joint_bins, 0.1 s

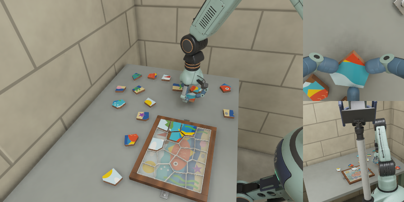R joints 26 32 110 5 32 -42, 400 -206 42, -2 -1 -100, 98 22 -2, 41, tips 0 -31 133, 24 12 132, -25 14 133. Torso joints 276. Base. Camera 315 467 580, 29 -71 -64, -94 -33 -5

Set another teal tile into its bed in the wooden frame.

117 124 133 125 125 118 47 128 128 128 128 128 128 128 128 128 128 128 128 128
